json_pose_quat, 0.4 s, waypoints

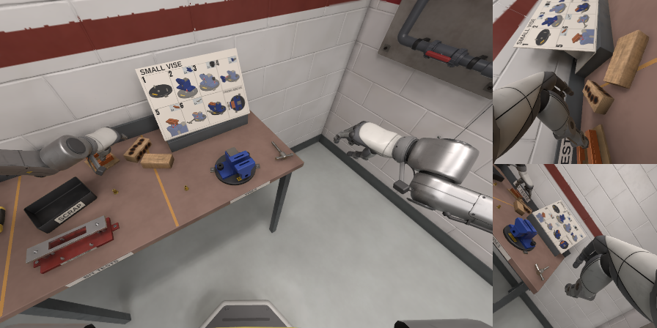R 565 -299 223, 54 13 -83, 57 68 47, 23, tips 14 23 134, 17 79 135, 7 47 80, -11 43 71. L 692 502 97, 40 37 -84, -86 46 -21, 66, tips 9 5 134, 16 -107 136, 6 -47 80, -11 -43 71. Base. Camera 132 -1 661, 65 -1 -76, -1 -100 0
{"right": {"position": [0.565, -0.299, 0.223], "rotation": [0.234, 0.365, 0.885, 0.169], "gripper": 0.023, "thumb": [0.014, 0.023, 0.134], "index": [0.017, 0.079, 0.135], "middle": [0.007, 0.047, 0.080], "ring": [-0.011, 0.043, 0.071]}, "left": {"position": [0.692, 0.502, 0.097], "rotation": [0.281, -0.515, 0.808, 0.052], "gripper": 0.066, "thumb": [0.009, 0.005, 0.134], "index": [0.016, -0.107, 0.136], "middle": [0.006, -0.047, 0.080], "ring": [-0.011, -0.043, 0.071]}, "base": [0.000, 0.000, 0.000]}

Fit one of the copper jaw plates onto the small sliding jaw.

{"right": {"position": [0.565, -0.298, 0.224], "rotation": [0.233, 0.366, 0.885, 0.169], "index": [0.016, 0.078, 0.135], "middle": [0.006, 0.047, 0.080]}, "left": {"position": [0.715, 0.620, 0.071], "rotation": [0.273, -0.437, 0.850, 0.114], "thumb": [0.010, 0.006, 0.134]}}
